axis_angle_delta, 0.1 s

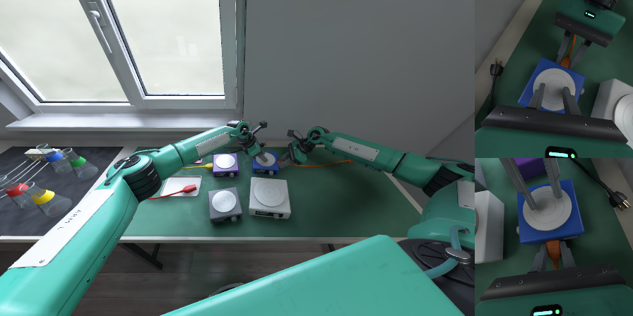R 585 -378 28, 21 53 -82, 93 -36 0, 27. L 617 -294 67, -6 -60 -79, -100 10 0, 36. Base. Camera 131 -23 583, 69 -20 -70, -28 -96 0

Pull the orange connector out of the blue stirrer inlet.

right position: -0.5 -1.5 0.0; rotation: -0.27 0.87 0.41 0.4; gripper: 0.0
left position: 0.2 0.4 -2.1; rotation: 0.99 0.13 0.05 1.8; gripper: 3.7
base: 0.0 0.0 0.0
